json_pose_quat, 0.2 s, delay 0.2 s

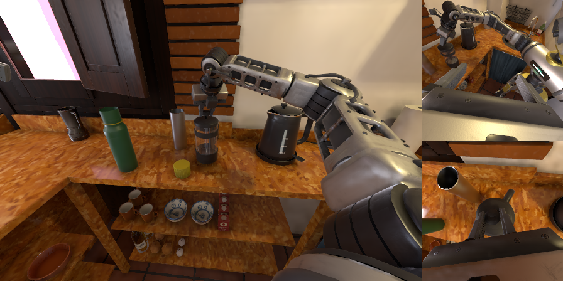R 550 -399 216, 49 -21 -85, -42 -91 -1, 30. L 383 43 393, -36 -83 -43, -90 43 -8, 110. Camera 108 -57 415, 66 -55 -50, -64 -77 0
{"right": {"position": [0.550, -0.399, 0.216], "rotation": [0.055, 0.939, -0.205, 0.272], "gripper": 0.030}, "left": {"position": [0.383, 0.043, 0.393], "rotation": [0.434, 0.431, -0.727, 0.313], "gripper": 0.110}}

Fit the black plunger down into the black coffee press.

{"right": {"position": [0.550, -0.399, 0.223], "rotation": [0.056, 0.942, -0.205, 0.261], "gripper": 0.079}, "left": {"position": [0.427, 0.024, 0.354], "rotation": [0.408, 0.501, -0.669, 0.368]}}
